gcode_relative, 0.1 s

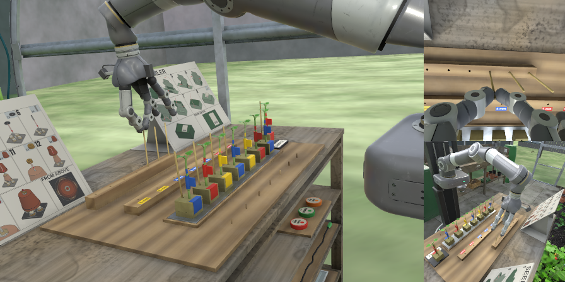R 799 -12 162, -2 -7 -100, 18 -98 7, 0, tips 0 -12 176, 30 105 171, 0 11 179, -30 106 170. Camera -17 679 381, 62 -74 -26, -78 -62 -8

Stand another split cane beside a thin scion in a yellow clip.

G91 G1 X0.2 Y0.1 Z6.0
